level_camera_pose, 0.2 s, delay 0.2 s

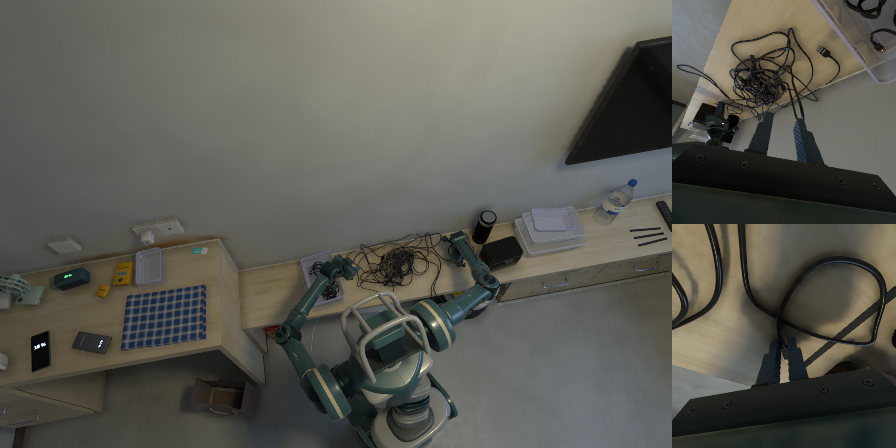R 460 1984 913, 18 98 -12, 55 0 83, 11. L -40 1790 827, 47 77 44, -69 0 72, 30. Base. Camera 1998, -6 86 50, 100 7 0
R615996478518598488555500583011 L490948457547577544431500572030 B500500500

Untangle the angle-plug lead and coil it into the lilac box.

R614993479518598488555500583000
